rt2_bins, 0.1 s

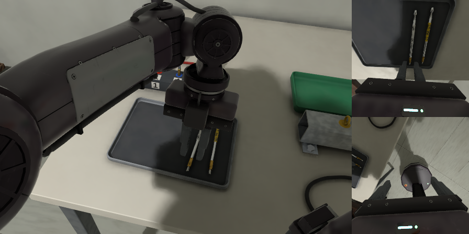R 369 72 185, 0 0 -100, 0 -100 0, 110. L 407 353 44, -17 -19 -97, 74 -68 0, 19. Camera 248 114 441, 30 60 -74, 91 -42 3

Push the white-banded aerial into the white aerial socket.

0 128 128 128 128 128 128 0 128 127 128 127 128 128 212
